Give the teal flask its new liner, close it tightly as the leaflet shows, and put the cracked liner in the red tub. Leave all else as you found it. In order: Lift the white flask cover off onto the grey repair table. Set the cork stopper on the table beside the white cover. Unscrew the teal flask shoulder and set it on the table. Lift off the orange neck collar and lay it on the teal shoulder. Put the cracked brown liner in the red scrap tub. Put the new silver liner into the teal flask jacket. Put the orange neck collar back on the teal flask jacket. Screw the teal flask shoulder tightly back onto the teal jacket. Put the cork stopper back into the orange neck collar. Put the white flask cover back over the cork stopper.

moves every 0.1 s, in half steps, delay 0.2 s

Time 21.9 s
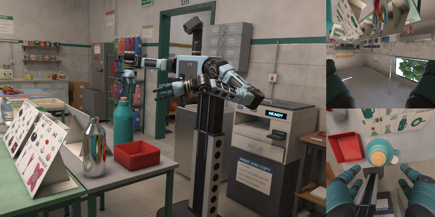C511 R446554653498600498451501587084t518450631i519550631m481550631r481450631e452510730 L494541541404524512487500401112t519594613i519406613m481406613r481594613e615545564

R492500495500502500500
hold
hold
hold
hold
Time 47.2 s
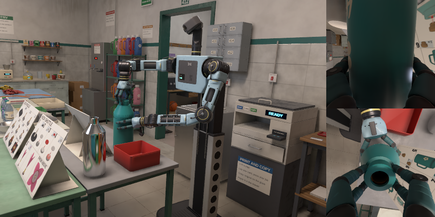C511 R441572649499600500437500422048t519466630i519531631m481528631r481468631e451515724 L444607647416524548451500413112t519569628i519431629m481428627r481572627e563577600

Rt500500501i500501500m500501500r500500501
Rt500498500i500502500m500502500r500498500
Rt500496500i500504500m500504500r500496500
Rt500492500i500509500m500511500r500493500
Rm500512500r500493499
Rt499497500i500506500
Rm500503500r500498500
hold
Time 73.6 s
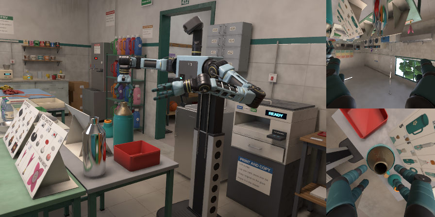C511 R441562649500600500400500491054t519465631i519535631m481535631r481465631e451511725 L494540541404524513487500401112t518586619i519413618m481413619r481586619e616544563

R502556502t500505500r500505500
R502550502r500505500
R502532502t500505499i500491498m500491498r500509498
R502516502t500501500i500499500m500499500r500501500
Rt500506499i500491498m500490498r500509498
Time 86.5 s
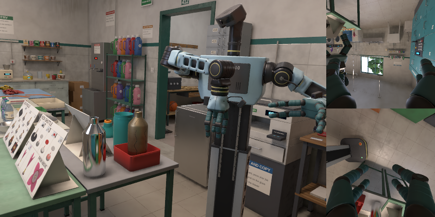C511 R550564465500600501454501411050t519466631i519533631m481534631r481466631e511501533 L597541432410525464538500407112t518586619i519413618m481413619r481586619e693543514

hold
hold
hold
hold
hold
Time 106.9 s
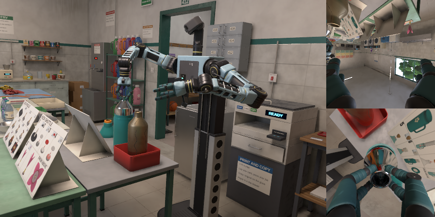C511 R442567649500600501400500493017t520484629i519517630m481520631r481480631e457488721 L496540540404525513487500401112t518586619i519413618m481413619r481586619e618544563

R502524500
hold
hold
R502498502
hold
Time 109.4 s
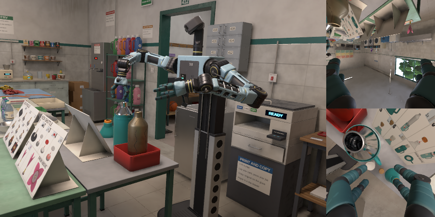C511 R429569670489599493401490513057t519464631i519537631m481537631r481464631e461499745 L496540540404524513487500401112t518586619i519413618m481413619r481586619e618543563

R444590601503532492500
R444590599503532492500
R446590599503530492500
R446588599503530492500
R446586595503530492500
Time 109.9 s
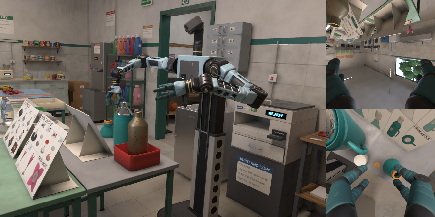C511 R417586690493600496406495535057t519464631i519537631m481537631r481464631e464508752 L496540540404525513487500401112t518586619i519413618m481413619r481586619e618543563

R449580589503528494500
R456570578503524494500
R463558565502520496500
R473540546502514498500
R483526530502510500500
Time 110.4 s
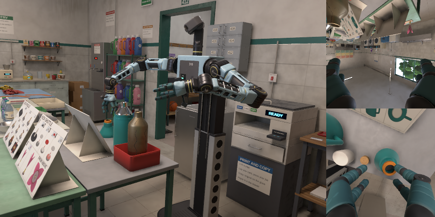C511 R406603709499600499415500553057t519464631i519537631m481537631r481464631e462514750 L496540540404525513487500401112t518586619i519413618m481413619r481586619e618543563

R492514517
hold
R500502504
R502500502500500500500
hold
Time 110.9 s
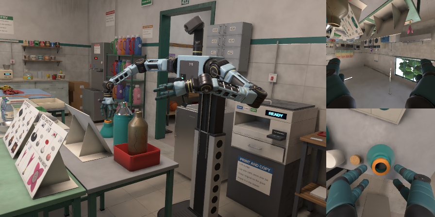C511 R402609715500600500419500559057t519464631i519537631m481537631r481464631e461516747 L496540540404525513487500401112t518586619i519413618m481413619r481586619e618543563

hold
hold
hold
hold
R502498498
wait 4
R502520500t500505500i500495500m500495500r500505500
R502542500
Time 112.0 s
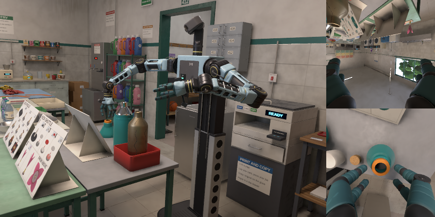C511 R402609715500600500419500559057t519464631i519537631m481537631r481464631e461516747 L496540540404525513487500401112t518586619i519413618m481413619r481586619e618543563

R502560500t500501500i500499500m500499500r500501500
R502560498t500504500i500494500m500494500r500506500
R502544500t500501500i500499500m500500501r500501500
Rt500505499i500493499m500493499r500507499
Rt500499500i500501500m500500501r500499500
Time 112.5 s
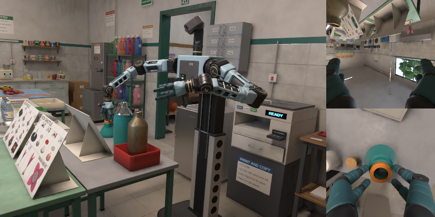C511 R402618715501600500419501559047t519469631i519532631m481532631r481469631e459520744 L496540540404525513487500401112t518586619i519413618m481413619r481586619e618543563

Rt500499500i500501500
Rm500502500
Ri500501500
Rt500505500i500495500m500495500r500505500
R502500500i500495500m500495500r500505500
Rt500505500i500495500m500495500r500505500
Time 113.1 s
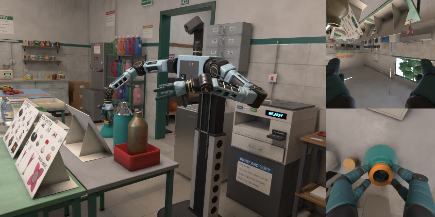C511 R402620715500600500419500559046t519469631i519531631m481531631r481469631e459521743 L496540540404525513487500401112t518586619i519413618m481413619r481586619e618543563

Rt500501500i500499500m500499500r500501500
R502498500t500504500i500493499m500493499r500507499
Rt500508498i500487497m500486497r500513497
Rt500511497i500482495m500482495r500517495
hold
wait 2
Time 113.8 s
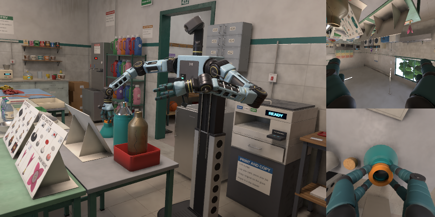C511 R402620715500600500419500559036t519475631i519526631m481526631r481474631e459521742 L496540540404525513487500401112t518586619i519413618m481413619r481586619e618543563

R502488500
R502468500
R509444489500496500500
R523424470500490500500
R540412444500482500500
R552406423500474500500
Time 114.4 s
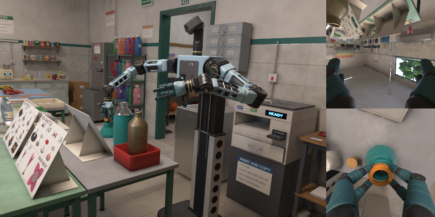C511 R402615714500600500418500558035t519475631i519526631m481526631r481474631e459519744 L496540540404525513487500401112t518586619i519413618m481413619r481586619e618543563

R559404410500470500500
R564406402500466498500
R566408400500466498500
R569408398500466498500
R569408398500466498500e488468477
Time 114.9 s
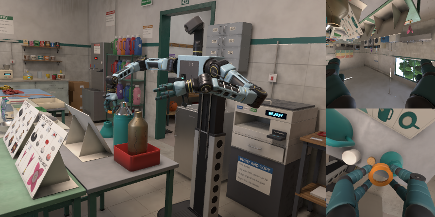C511 R413596698499600500409500542035t519475631i519526631m481526631r481474631e462513750 L496540540404524513487500401112t518586619i519413618m481413619r481586619e618543563

R569408398500466498500e483466466
R569408398500466498500e480460456
R569408398500466498500
R568410400500466498500
R566412402500466498500
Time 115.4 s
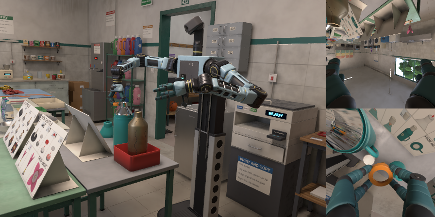C511 R426578677499600500402499519035t519475631i519526631m481526631r481474631e460506746 L496540540404525513487500401112t518586619i519413618m481413619r481586619e618543563

R559420412500468498500
R552430423500474498500
R542448442498480498500
R530462461498486500500
R518476478498490500500
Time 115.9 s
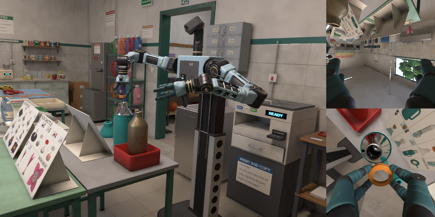C511 R438562659500600501400500498035t519475631i519526631m481526631r481474631e456499734 L496540540404524513487500401112t518586619i519413618m481413619r481586619e618543563

R509486489
hold
hold
hold
hold
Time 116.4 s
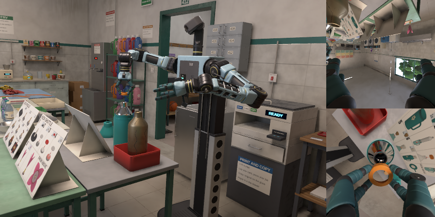C511 R441558654500600500400500492035t519475631i519526631m481526631r481474631e456497730 L496540540404524513487500401112t518586619i519413618m481413619r481586619e618543563

hold
hold
R502500504
hold
R502500504
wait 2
R503516492
R504532482
R505544472
R503546472e491508465
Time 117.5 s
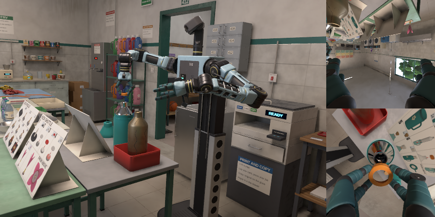C511 R441559654500600500400500492035t519475631i519526631m481526631r481474631e456497730 L496540540404524513487500401112t518586619i519413618m481413619r481586619e618543563

R504540478
R503530486
R503524494
R502522500
R502524502
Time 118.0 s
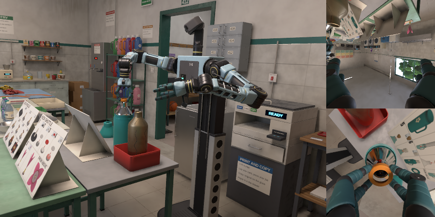C511 R442567649500600500400500492035t519475631i519526631m481526631r481474631e454499724 L496540540404525513487500401112t518586619i519413618m481413619r481586619e618544563

R502522502
R502516502
hold
hold
hold
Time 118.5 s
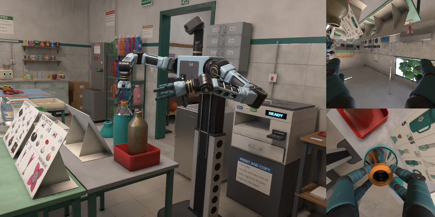C511 R442571649500600500400500492035t519475631i519526631m481526631r481474631e454501723 L496540540404525513487500401112t518586619i519413618m481413619r481586619e618544563

Rt500504499i500492498m500492498r500508498
R500498502t500499500i500499500m500499500r500499500
Rt500498500i500502500m500502500r500498500
Rt500496500i500504500m500504500r500496500
Rt500490500i500511500m500510500r500490500
R502494504t500486500i500515500m500514500r500486500
R502478504t500490500i500510500m500510500r500490500
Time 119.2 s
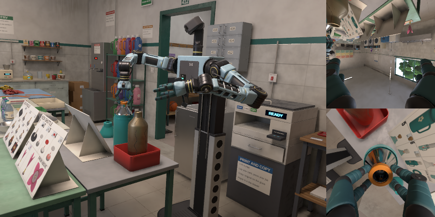C511 R442571649500600500400500492042t519471631i519529631m481529631r481471631e454501723 L496540540404524513487500401112t518586619i519413618m481413619r481586619e618544563

R499460506t500496500m500505500r500495500
R492452521498504504500i500501500
R478454542495510510500
R460472574490518515500
R446494599488524519500
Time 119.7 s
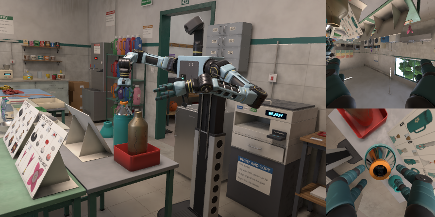C511 R441566650499600499400499493064t519460631i519540631m481540631r481460631e454499725 L496540540404524513487500401112t518586619i519413618m481413619r481586619e618544563

R440526613490530515500e532524600
R438550614493532509500e533530588
R441570609498532502500
R441582603500530498500
R444588599503530494500
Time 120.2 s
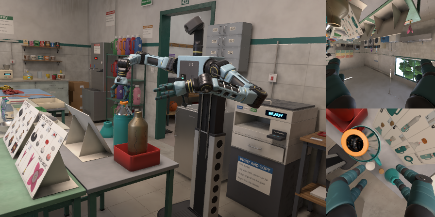C511 R429568669489599493401490512064t519460631i519540631m481540631r481460631e459502743 L496540540404524513487500401112t518586619i519413618m481413619r481586619e618544563

R446592597503530494500
R446594597503530492500
R446594595503532492500
R446594595503530492500
R446594595503530494500
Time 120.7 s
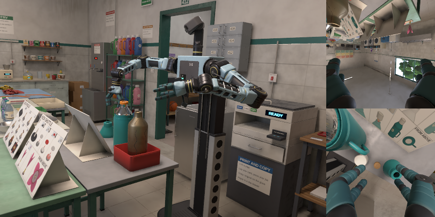C511 R418586689493600496406494532064t519460631i519540631m481540631r481460631e463509751 L496540540404525513487500401112t518586619i519413618m481413619r481586619e618544563

R449590591503530494500e489520485
R451586587503528494500
R458574574503524494500
R463560563500520496500
R475542544500514498500
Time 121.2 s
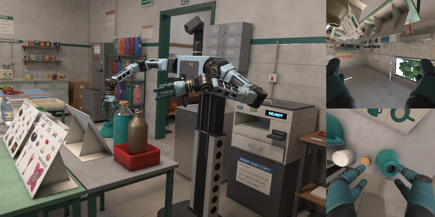C511 R407605708498600499414499551064t519460631i519540631m481540631r481460631e462514750 L496540540404525513487500401112t518586619i519413618m481413619r481586619e618543563

R483528530500510500500
R492516515
R497508508
R500502502
hold
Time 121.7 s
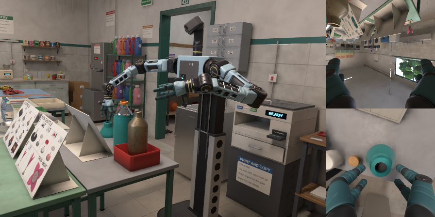C511 R402613715500600499419501559064t519460631i519540631m481540631r481460631e460518746 L496540540404525513487500401112t518586619i519413618m481413619r481586619e618543563

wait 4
R502496498
hold
hold
hold
R504514500t500504500i500496500m500496500r500504500
R504532500t500507499i500490499m500490499r500510499
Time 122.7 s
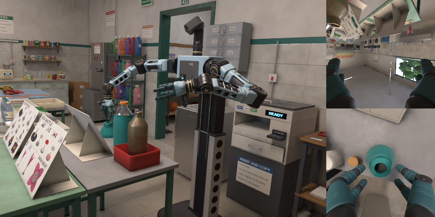C511 R402613715500600500419500559064t519460631i519540631m481540631r481460631e460518746 L496540540404525513487500401112t518586619i519413618m481413619r481586619e618543563

R504550500t500503500i500496500m500496500r500504500
R502558500t500509500i500487499m500487499r500513499
R502558500t500499500i500502500m500502500r500498500
R502550500t500498500
R504534500m500506500
